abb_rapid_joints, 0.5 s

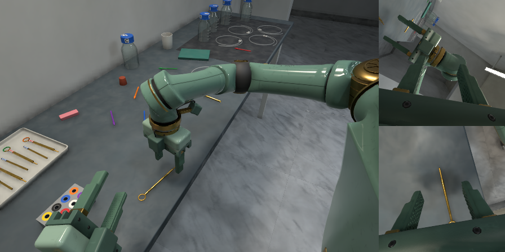R joints 89 28 -67 98 127 -136 51, 547 -130 44, 0 -1 -100, -90 43 -1, 60. L joints 76 42 -60 91 -45 52 20, 590 52 166, 7 -100 0, 38 2 93, 50. Torso joints 178. Camera 403 254 517, 17 -74 -66, -97 -23 0
T_ROB_R: MoveAbsJ [88.8,28.3,-66.5,97.9,126.6,-136.0,50.7], vmax, fine, tool0;
T_ROB_R: g_MoveTo 59.6;
T_ROB_L: MoveAbsJ [75.7,41.9,-60.2,91.4,-44.7,52.0,20.0], vmax, fine, tool0;
T_ROB_L: g_MoveTo 49.7;
Set_torso [177.7];

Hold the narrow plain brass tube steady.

T_ROB_R: MoveAbsJ [86.8,23.4,-66.6,92.9,121.5,-134.4,49.1], vmax, fine, tool0;
T_ROB_R: g_MoveTo 36.3;
